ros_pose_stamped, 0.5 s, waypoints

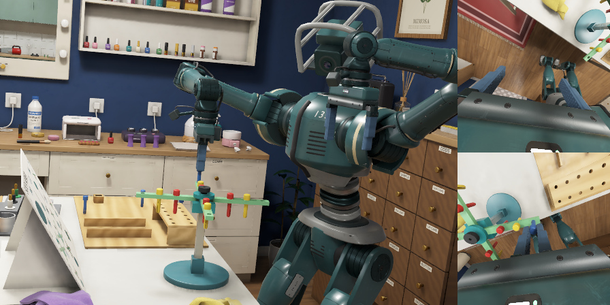R 411 -86 264, 1 0 -100, -42 -91 -1, 15. L 297 349 418, 0 0 -100, 0 -100 0, 110. Base. Camera 1264 1336 603, -54 -82 -17, -84 54 10
right_pose: {position: {x: 0.4107, y: -0.0857, z: 0.2640}, orientation: {x: -0.976, y: 0.217, z: -0.002, w: 0.002}}
right_gripper: {position: 0.0150}
left_pose: {position: {x: 0.2973, y: 0.3490, z: 0.4177}, orientation: {x: 1.000, y: 0.000, z: 0.000, w: 0.000}}
left_gripper: {position: 0.1100}
base: {forward: 0.0000, left: 0.0000, turn_left: 0.000}

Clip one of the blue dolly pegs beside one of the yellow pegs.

right_pose: {position: {x: 0.4120, y: -0.0862, z: 0.2511}, orientation: {x: -0.976, y: 0.217, z: -0.003, w: 0.002}}
right_gripper: {position: 0.0004}
